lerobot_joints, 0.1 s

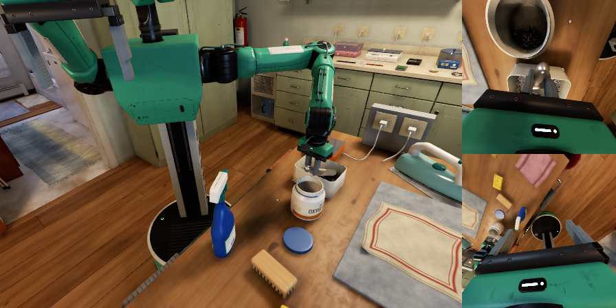R joints 134 -9 -133 35 -28 103 -146, 668 20 601, 0 0 -100, 0 -100 0, 110. L joints 94 100 -113 121 78 -74 -31, 358 532 118, 1 1 -100, -80 -59 -1, 20. Torso joints 685. Camera 1055 204 699, -83 4 -56, 9 99 -6
{"right_j1.pos": 133.8, "right_j2.pos": -8.9, "right_j3.pos": -133.0, "right_j4.pos": 35.0, "right_j5.pos": -27.9, "right_j6.pos": 103.5, "right_j7.pos": -146.2, "right_grip.pos": 100, "left_j1.pos": 94.0, "left_j2.pos": 100.2, "left_j3.pos": -113.0, "left_j4.pos": 121.2, "left_j5.pos": 78.4, "left_j6.pos": -73.7, "left_j7.pos": -30.7, "left_grip.pos": 19, "t1.pos": 684.9}

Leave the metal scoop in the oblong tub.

{"right_j1.pos": 133.8, "right_j2.pos": -8.9, "right_j3.pos": -133.0, "right_j4.pos": 35.0, "right_j5.pos": -27.9, "right_j6.pos": 103.5, "right_j7.pos": -146.2, "right_grip.pos": 100, "left_j1.pos": 94.0, "left_j2.pos": 100.3, "left_j3.pos": -112.8, "left_j4.pos": 121.5, "left_j5.pos": 78.5, "left_j6.pos": -74.0, "left_j7.pos": -30.6, "left_grip.pos": 0, "t1.pos": 684.9}
